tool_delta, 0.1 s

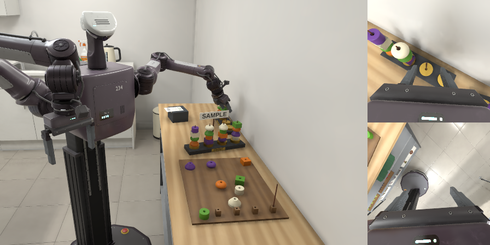R -301 384 685, 0 100 0, -62 0 -78, 110. L 286 572 1616, 48 82 30, 53 0 -85, 60. Base. Camera 702, 1 38 92, 100 -3 0

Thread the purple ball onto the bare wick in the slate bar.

R500500500500500500500 L507521452497500504500 B500500500
